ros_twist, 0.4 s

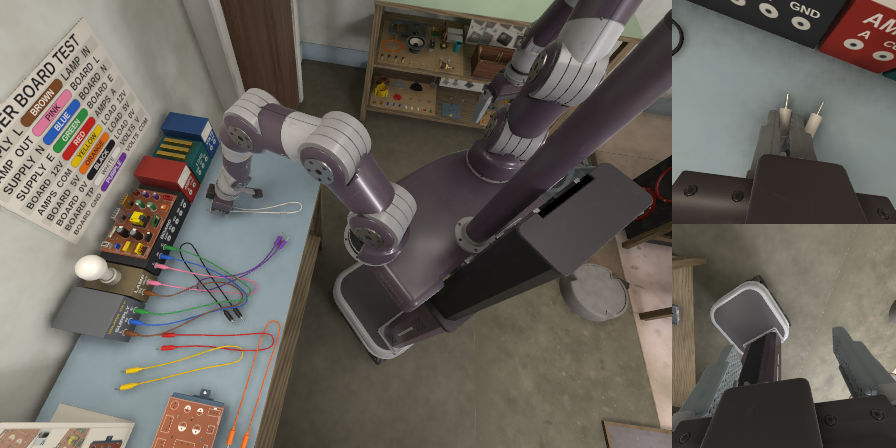R 190 -353 225, 0 0 -100, -35 -94 0, 94. L 475 448 17, 29 40 -87, 81 -58 0, 11. Base. Camera -104 428 872, 35 -27 -90, -56 -82 4

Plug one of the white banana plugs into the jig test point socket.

right_twist: {linear: {x: 0.000, y: 0.000, z: 0.000}, angular: {x: 0.00, y: 0.00, z: 0.00}}
right_gripper: {position: 0.094}
left_twist: {linear: {x: 0.000, y: 0.000, z: 0.007}, angular: {x: 0.00, y: 0.00, z: 0.00}}
left_gripper: {position: 0.000}
cmd_vel: {linear: {x: 0.000, y: 0.000}, angular: {z: 0.000}}
